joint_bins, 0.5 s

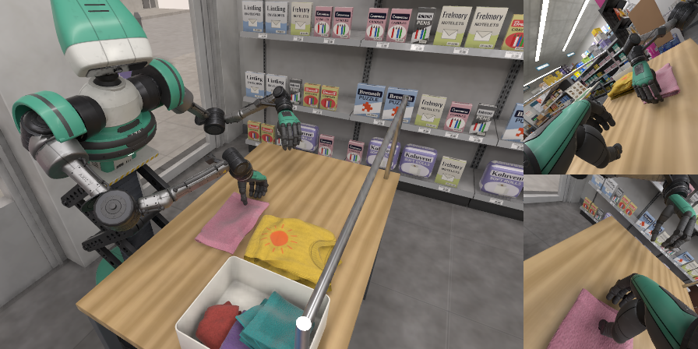R joints 68 10 -62 82 70 -73 -33, 489 115 18, 1 -5 -100, -2 100 -5, 37, tips 15 21 124, 21 72 125, 4 73 126, -13 72 121, -27 74 109. L joints 25 40 18 97 91 -85 -53, 523 336 118, 23 -35 -91, -52 74 -42, 32, tips 15 -23 124, 21 -70 125, 4 -71 125, -12 -72 121, -28 -73 109. Torso joints 171. Base. Camera 931 -614 666, -40 74 -55, 89 46 -2

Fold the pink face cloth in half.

129 129 127 129 127 126 128 80 128 129 128 128 127 127 128 127 127 128 127 128 128 127 128 128 128 128 128 128 128 128 86 128 128 128 128 128 128 128 128 128 128 128 128 128 128 128 128 128 128 128
